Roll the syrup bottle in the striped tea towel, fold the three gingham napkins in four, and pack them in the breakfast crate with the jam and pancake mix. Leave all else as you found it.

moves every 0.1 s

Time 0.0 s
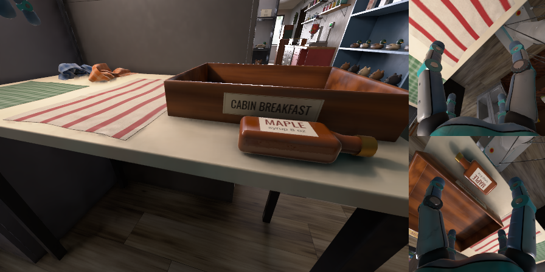C530 R532482308500600500403500526126t500427623i572500623m500572623r428500623e594440271 L429491313500600500596500473126t500573623i573500623m500427623r427500623e368450275 E516530

R500499499t500501500i499500500m500499500r501500500 L500499499
R500499499500499500500t500505500i495500500m500495500r505500500
R500499498500497500500
R500499497500495500500t500504500i496500500m500496500r504500500
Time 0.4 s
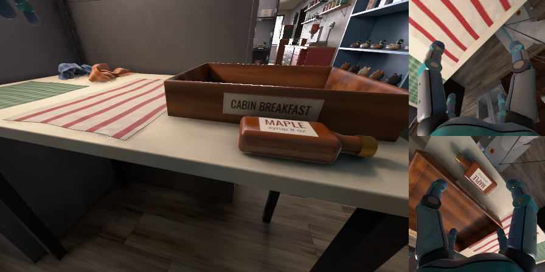C530 R532482307500600500403500523122t500432623i568500624m500568624r432500624e594440271 L430491313500600500596500473126t500573623i573500623m500427623r427500623e368450275 E516530

R500500496500493500500t500503500i497500500m500497500r503500500
R500502496500491500500t500504502i493500502m500493502r507500502
R500504496500488500500t500516503i475500503m500475503r525500503
R500506495500487500500t500503501i494500501m500494501r506500501
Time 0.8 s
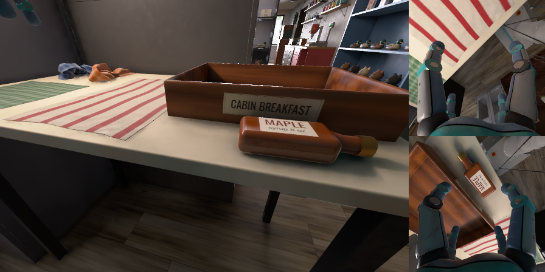C530 R532484306500600500400500508100t500441626i555500626m500555626r445500626e595442272 L430491313500600500596500473126t500573623i573500623m500427623r427500623e368450275 E516530

R501508495500487500500t500513501i480500501m500480501r520500501
R501510495500487500500t500492497i513500497m500513497r487500497
R500512495500486500500
R500514495500486500500
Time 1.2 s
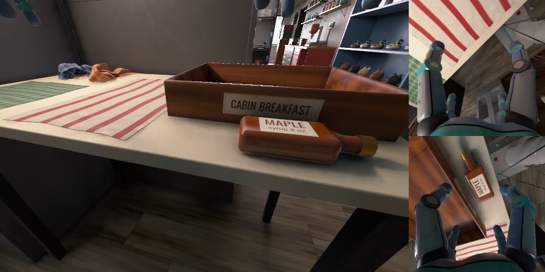C530 R532489304500600500401500488110t500437624i560500625m500560625r440500625e597445272 L430491313500600500596500473126t500573623i573500623m500427623r427500623e368450275 E516530

R500515496500487500500
R500516496500487500500
R500516496500487500500
R500517496500487500500
